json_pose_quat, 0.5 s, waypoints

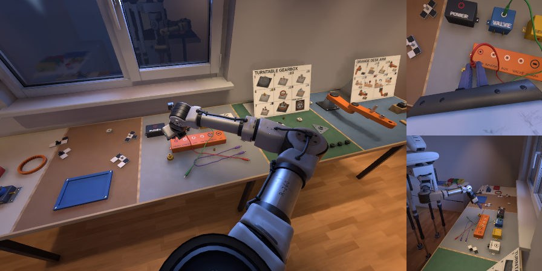R 747 237 898, 39 34 -86, 75 -66 7, 11. Base. Head 10 44. Camera 251 14 1407, 71 12 -69, 17 -98 0
{"arm": {"position": [0.747, 0.237, 0.898], "rotation": [0.077, -0.874, -0.406, -0.256], "gripper": 0.011}, "base": [0.000, 0.000, 0.000], "head": [0.174, 0.768]}

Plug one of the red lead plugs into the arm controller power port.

{"arm": {"position": [0.801, 0.252, 0.858], "rotation": [0.126, -0.872, -0.351, -0.315], "gripper": 0.000}, "head": [0.176, 0.769]}
